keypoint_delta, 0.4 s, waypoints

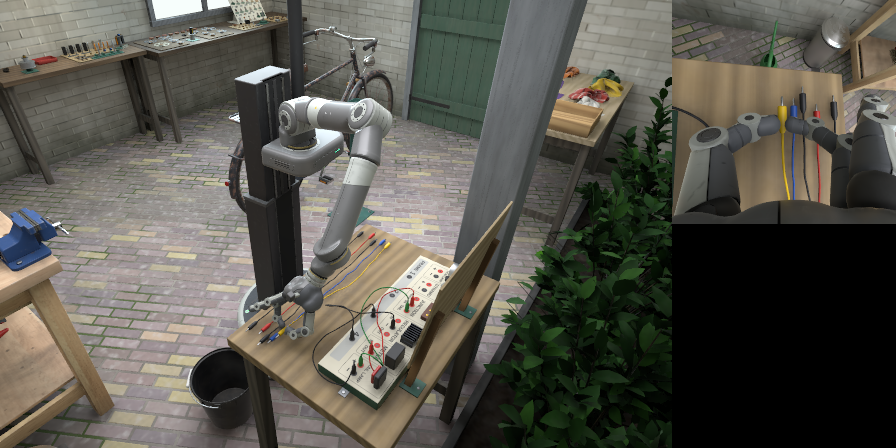R -144 989 837, -50 81 -30, -73 -22 65, 5, tips 0 -17 158, 30 107 171, 0 11 160, -30 103 172. Base. Camera 1039, 0 59 81, 100 -1 0

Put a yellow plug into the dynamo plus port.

R502497501496499504503501498t500505497i500501499m500493496r500492504 B500500500
